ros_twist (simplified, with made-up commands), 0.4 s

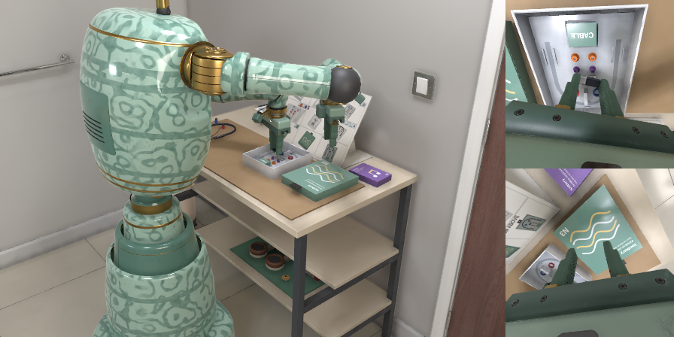R 509 -241 150, 0 -1 -100, -46 -89 0, 43. L 458 -44 61, 0 0 -100, 20 98 0, 31. Base. Camera -641 -1323 844, 55 70 -45, 79 -62 -1

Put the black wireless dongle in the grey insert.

right_twist: {linear: {x: 0.000, y: 0.000, z: 0.000}, angular: {x: 0.00, y: 0.00, z: 0.00}}
right_gripper: {position: 0.043}
left_twist: {linear: {x: 0.024, y: -0.019, z: -0.008}, angular: {x: 0.00, y: 0.00, z: 0.58}}
left_gripper: {position: 0.029}
cmd_vel: {linear: {x: 0.000, y: 0.000}, angular: {z: 0.000}}
